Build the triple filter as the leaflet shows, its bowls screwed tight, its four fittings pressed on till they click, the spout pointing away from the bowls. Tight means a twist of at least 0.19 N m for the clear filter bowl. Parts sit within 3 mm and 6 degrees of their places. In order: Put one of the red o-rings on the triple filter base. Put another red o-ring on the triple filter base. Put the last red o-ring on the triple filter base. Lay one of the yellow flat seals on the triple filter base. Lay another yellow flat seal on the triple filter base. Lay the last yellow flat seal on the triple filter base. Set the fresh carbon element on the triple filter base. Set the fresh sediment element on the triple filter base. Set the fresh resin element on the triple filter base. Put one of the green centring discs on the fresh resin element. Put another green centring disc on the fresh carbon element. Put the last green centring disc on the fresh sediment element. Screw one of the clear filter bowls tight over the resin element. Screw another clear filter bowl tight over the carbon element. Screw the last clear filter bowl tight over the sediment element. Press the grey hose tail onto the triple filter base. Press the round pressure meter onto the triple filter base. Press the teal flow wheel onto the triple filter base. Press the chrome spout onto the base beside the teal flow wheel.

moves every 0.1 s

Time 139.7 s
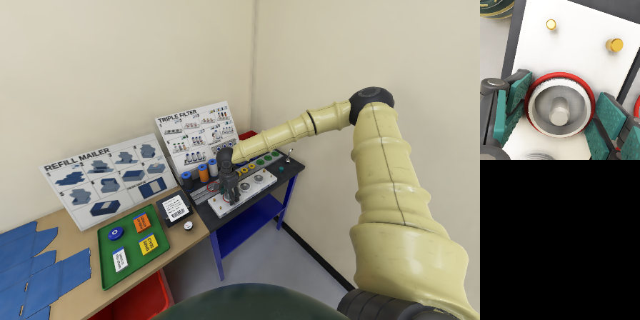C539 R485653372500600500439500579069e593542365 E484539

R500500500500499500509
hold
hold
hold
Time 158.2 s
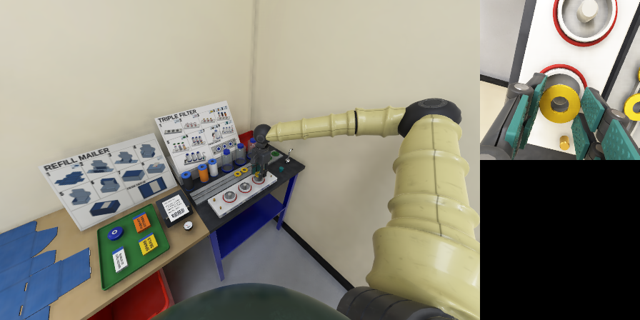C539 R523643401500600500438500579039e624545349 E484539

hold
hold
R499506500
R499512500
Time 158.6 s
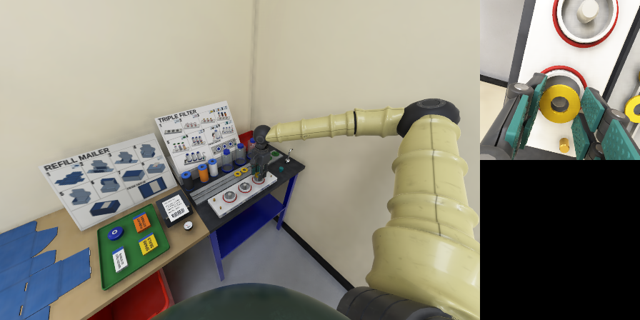C539 R523643401500600500438500579039e624546350 E484539

R500513500
R500509500
hold
R499501499500500500515
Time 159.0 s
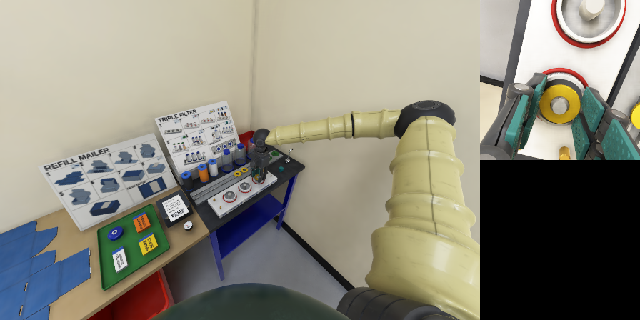C539 R523648401500600500438500579040e623547350 E484539

R499500500500500500510
R500500500
hold
hold
hold
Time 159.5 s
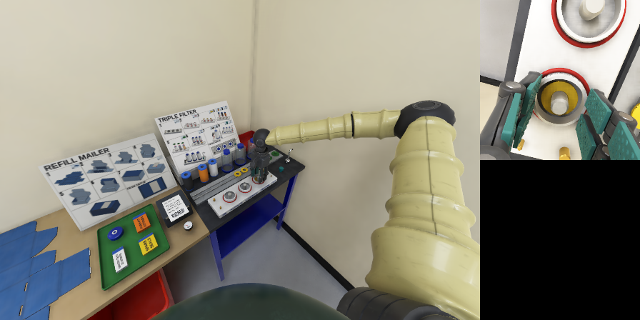C539 R523648401500600500438500579050e623547350 E484539

R497485503
R493472508
R482475519
R473487529
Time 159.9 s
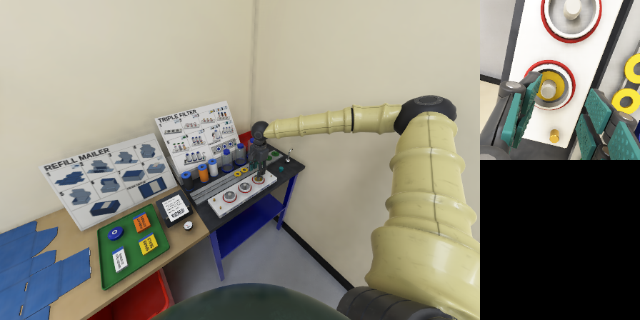C539 R519639406500600500438499579050e620544352 E484539

R469502535
R471512534
R476516528e470512519
R482516520
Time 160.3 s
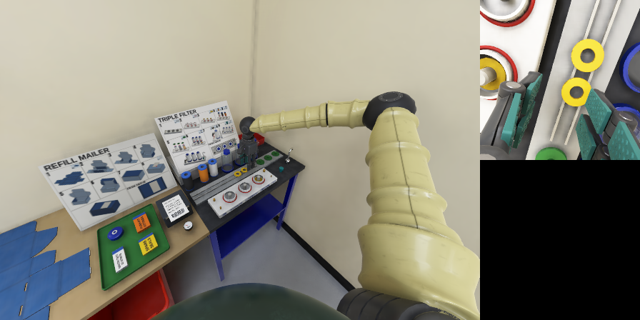C539 R507643420500600499438501579050e604545361 E484539

R490513511
R495507504
R498502501
hold
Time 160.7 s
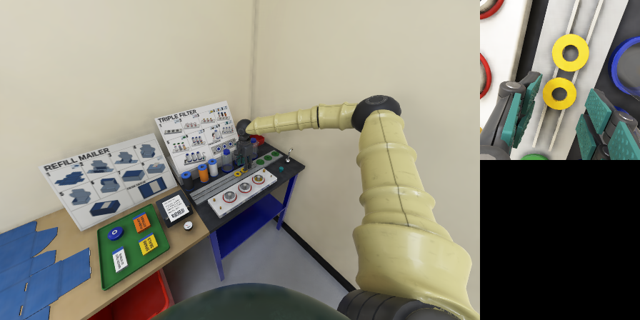C539 R504647423500600500438500579049e600548364 E484539

hold
R501500499
R501501499
R501508500
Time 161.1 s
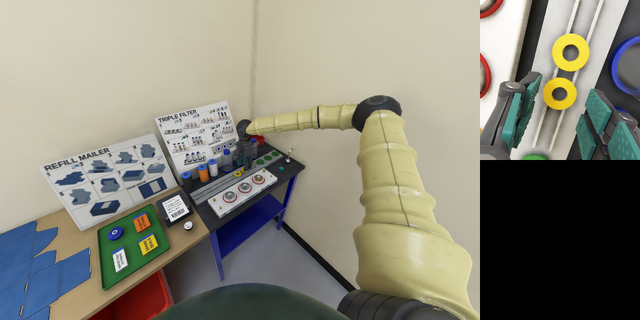C539 R504647423500600500438500579049e601548364 E484539

R500515500
R500517500
R500514500
R500507499
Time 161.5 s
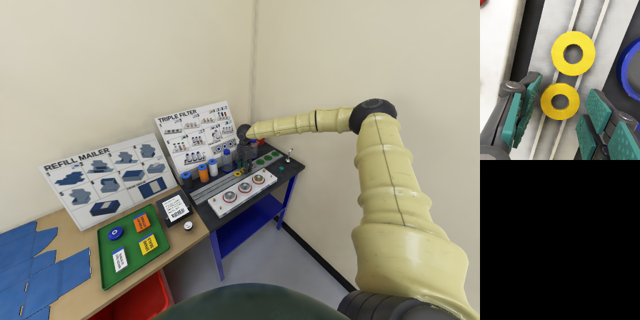C539 R504654423500600500438500579050e600551365 E484539

hold
R499500500
R499500500500500500486
hold
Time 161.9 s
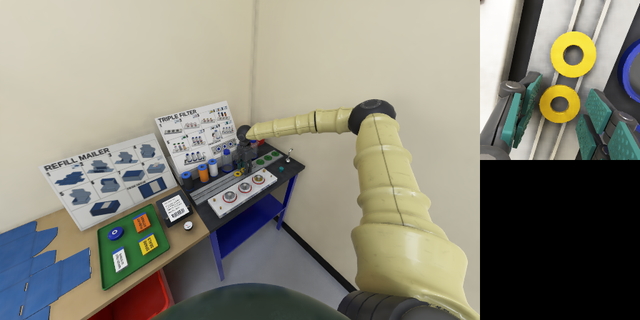C539 R504654423500600500438500579048e599551365 E484539

hold
hold
hold
R500500500500500500496
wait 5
R500485491
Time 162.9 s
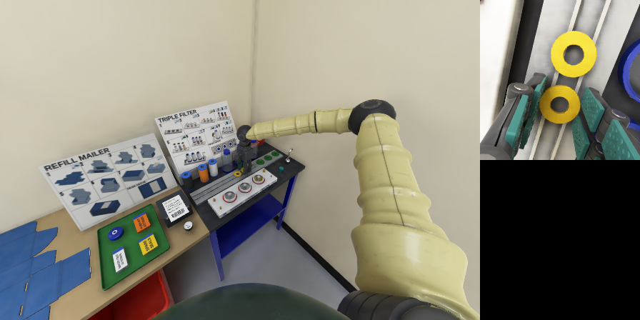C539 R504655423500600500438500579039e600551365 E484539

R499472480
R499470466
R499478455
R500486450
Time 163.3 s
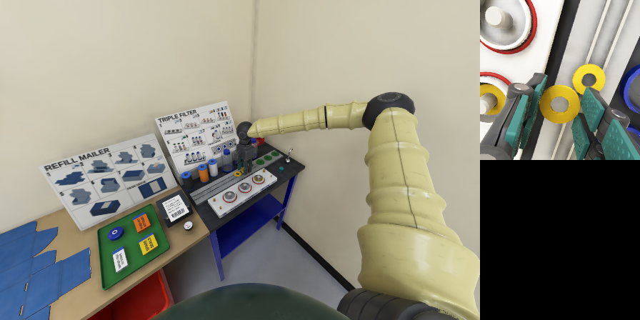C539 R504643410500600501438499579039e606544360 E484539

R500491448
R500496453
R500501461
R499504476
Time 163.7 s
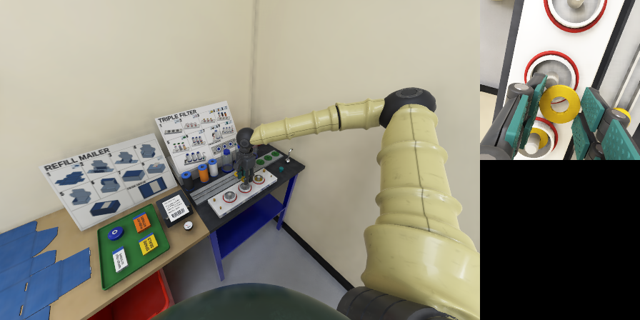C539 R504641389500600501438499579039e612540356 E484539

R499504489
hold
R500501499
hold
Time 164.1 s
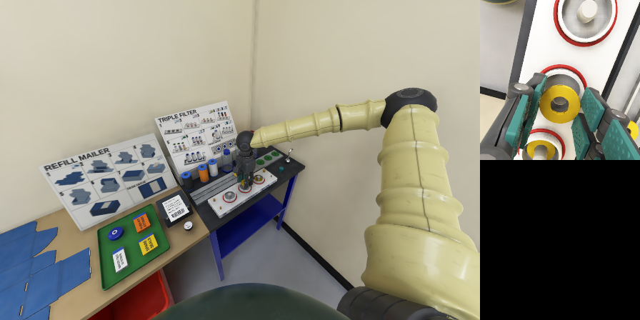C539 R504643387500600500438500579039e612541356 E484539

hold
R499506500e499506502
R499512500
R500513500
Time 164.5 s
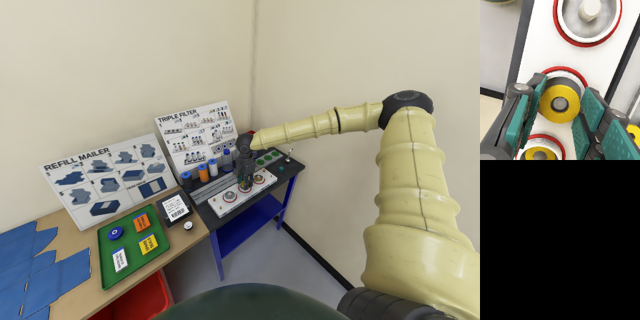C539 R504646387500600500438500579039e612542356 E484539

R500509499
R499505499
R499502500500500499515
R500500500500500499510
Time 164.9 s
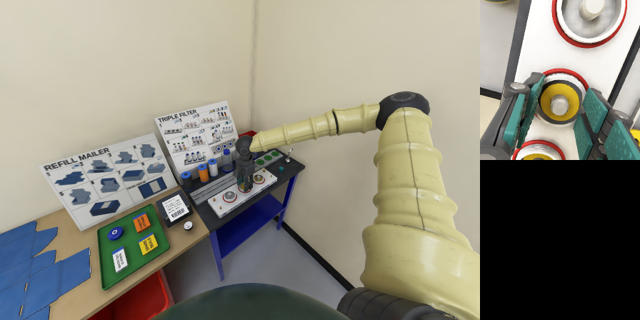C539 R504648387501600500438500579052e611543357 E484539

R500499500500500500500
hold
hold
hold
R498485504
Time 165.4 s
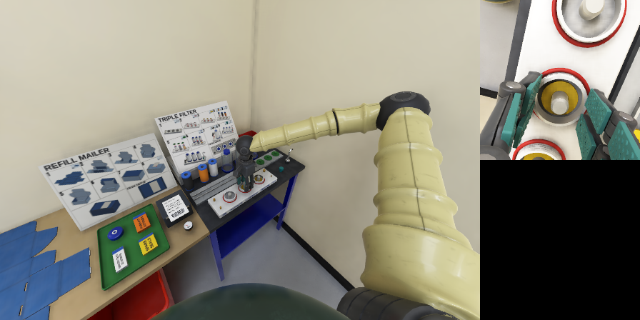C539 R504648387500600500438500579050e611543357 E484539

R496472510
R491475524
R486487538
R484502545
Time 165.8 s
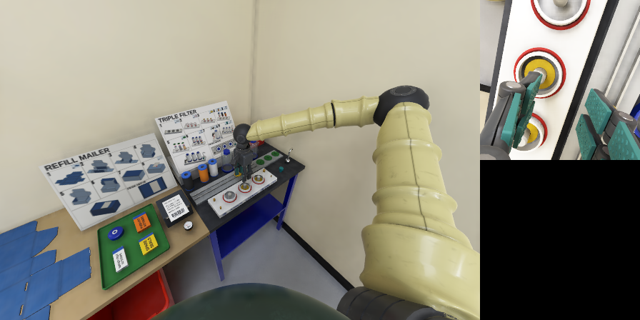C539 R501638397500600500438500579050e607540359 E484539

R485512544
R488516535
R490516525
R494513515
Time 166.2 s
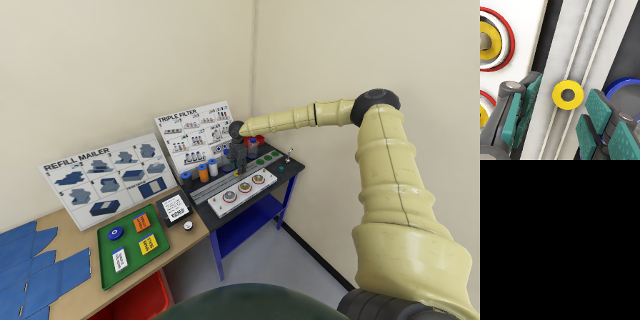C539 R495645413500600499438501579050e596544364 E484539

R498507506
R499503501
hold
hold
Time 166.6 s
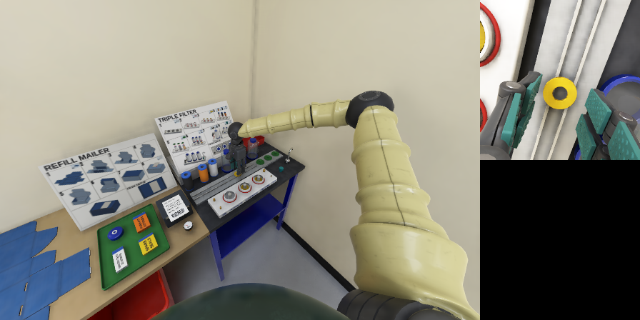C539 R494647415500600500438500579050e595545365 E484539

hold
R500508499e502507501
R500516499
R500518500
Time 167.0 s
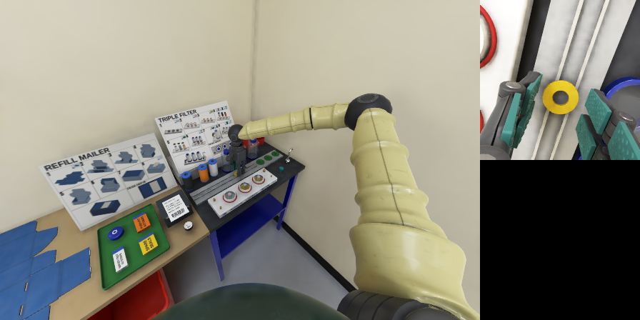C539 R495650415500600500439500579050e595547366 E484539

R500513500
R500507499
hold
hold
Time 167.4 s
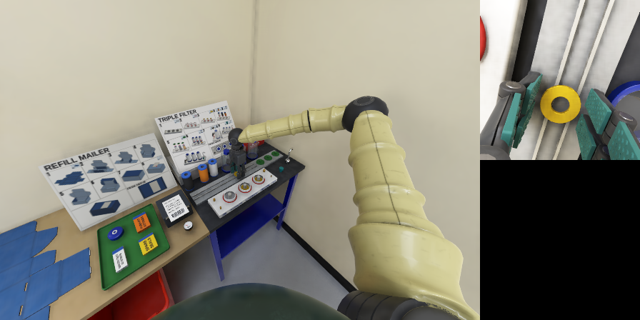C539 R495654415500600500438500579050e594549367 E484539

R500500500500500500486
hold
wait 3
R499499500500500500496
hold
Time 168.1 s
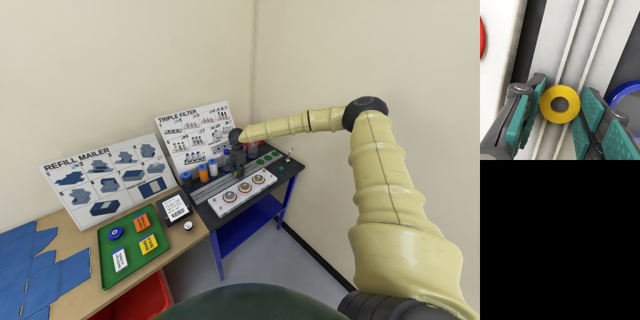C539 R494654415500600500438500579039e594549367 E484539

hold
hold
R499488492
R497476484
R493475471
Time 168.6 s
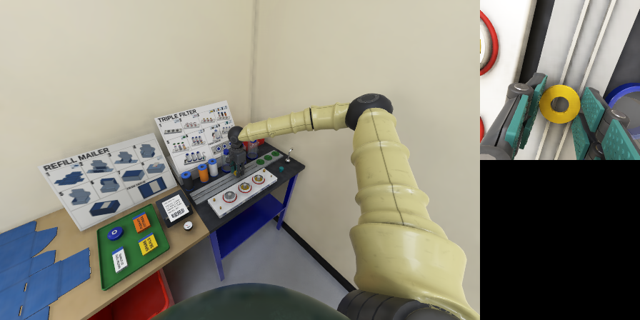C539 R494649411500600500438500579039e596546365 E484539

R490482459
R490487453
R490490452
R490493452
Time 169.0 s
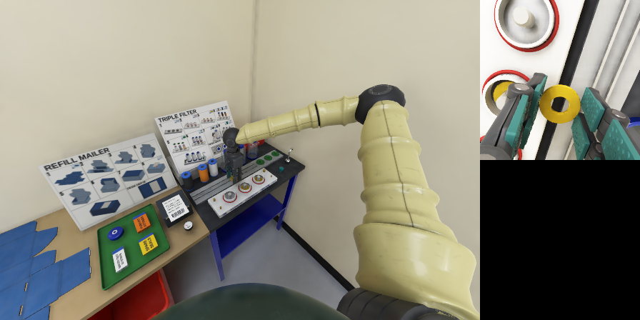C539 R490643392500600501438500579039e598540363 E484539

R490495454
R491499459e498497500
R493501468
R496503480
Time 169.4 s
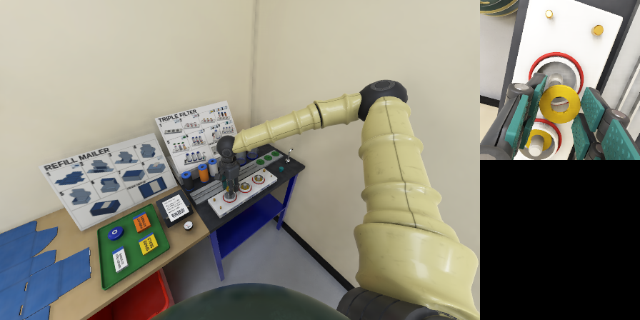C539 R486642374500600501439500579039e596537362 E484539

R497503491
R498502497
hold
hold
hold
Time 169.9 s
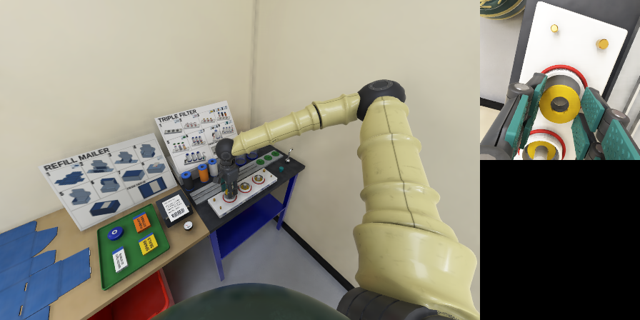C539 R486642372500600500438500579039e596537363 E484539

R500506500
R500512500
R500513500
R500509500
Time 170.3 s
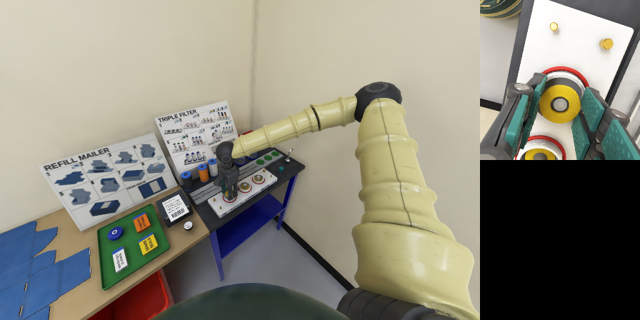C539 R486646372500600500438500579039e595539364 E484539

R500505500
R500502500500500500514
R500500500500500500510
hold
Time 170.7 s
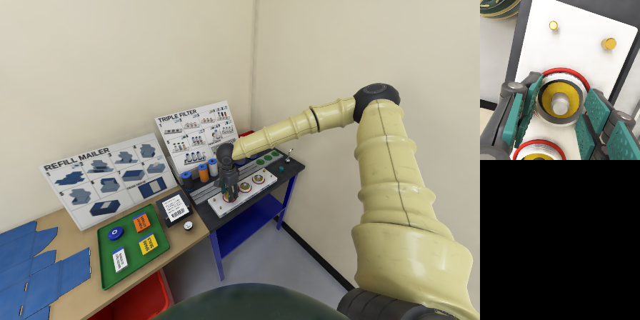C539 R486648372500600500438500579053e595540364 E484539

hold
hold
hold
R493485502
R484471506
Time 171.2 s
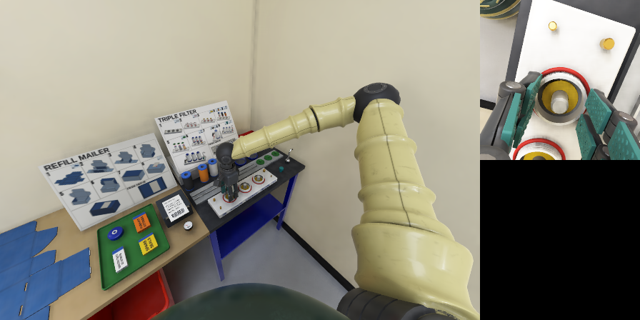C539 R484645372500600500438500579050e594538364 E484539

R470471511
R458478515500500500508
R452484518
R451487519
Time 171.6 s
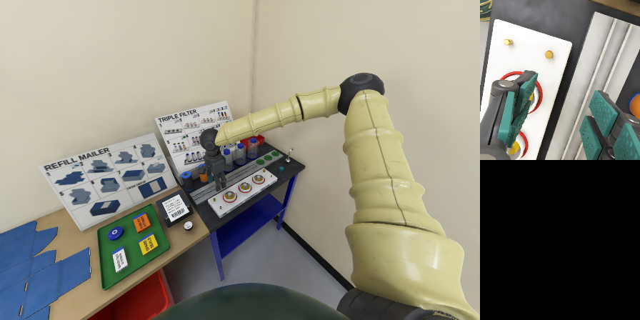C539 R468635379500600500438500579058e580533367 E484539

R450489519
R450491518e455505509
R450493519
R451494519
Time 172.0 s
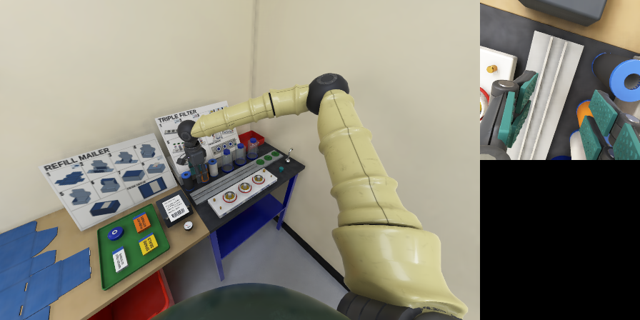C539 R446631387501600499438501579058e559535371 E484539

R456495516
R464496513
R478498509
R490499504
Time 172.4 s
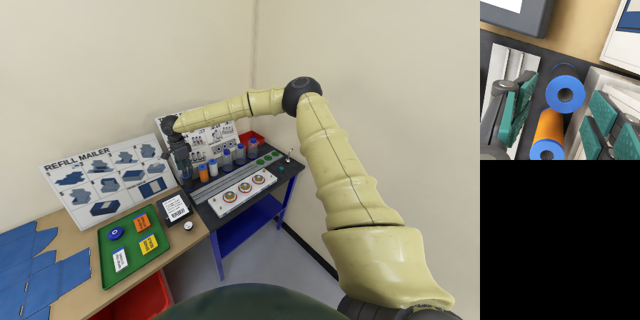C539 R431629393501600499438501579058e544537371 E484539

R497499502
R499500500
hold
hold
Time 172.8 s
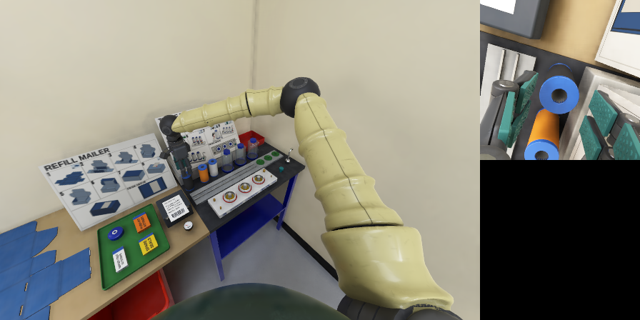C539 R430629394500600500438500579058e543537371 E484539

hold
hold
R501499500
hold
R501500499
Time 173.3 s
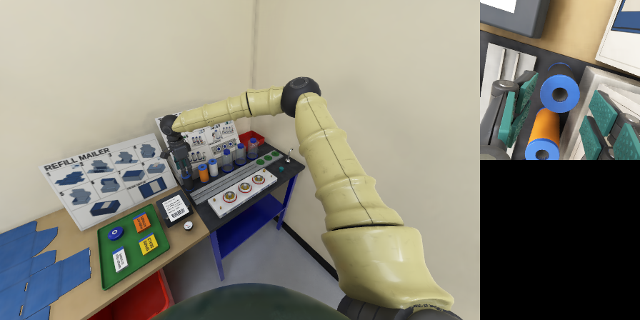C539 R430629394500600500438500579058e543537371 E484539

hold
hold
hold
R500511500
R500522500
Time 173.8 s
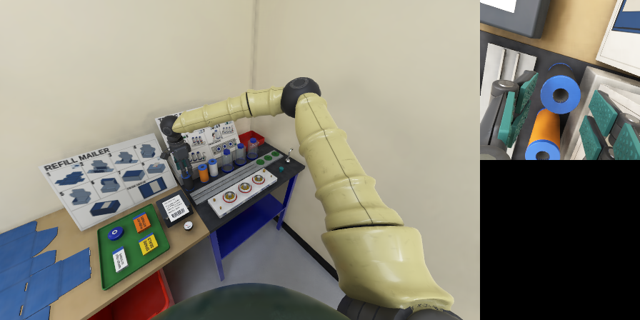C539 R430631394500600500438500579058e543538372 E484539

R500524500
R500519500
R500510500
hold
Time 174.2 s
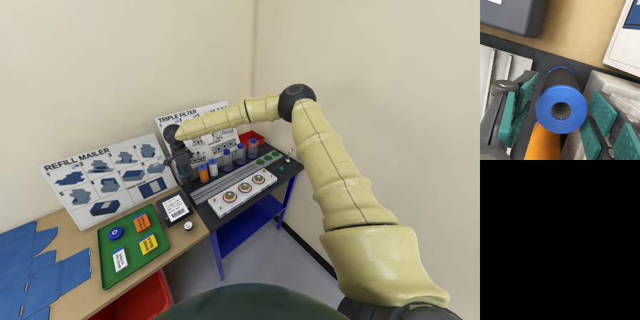C539 R430639394500600500438500579058e542542373 E484539

hold
R500500499500500500480
hold
hold
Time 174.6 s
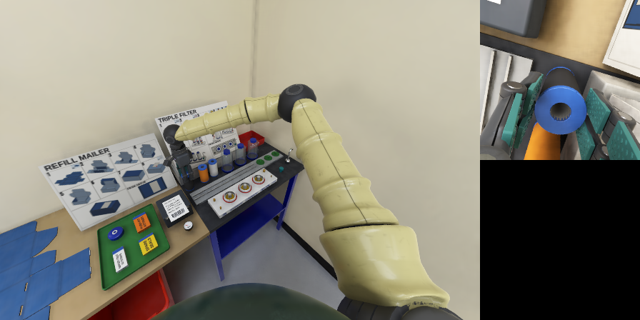C539 R430639394500600500438500579045e542542373 E484539

hold
hold
R500499500500500500492
hold
hold
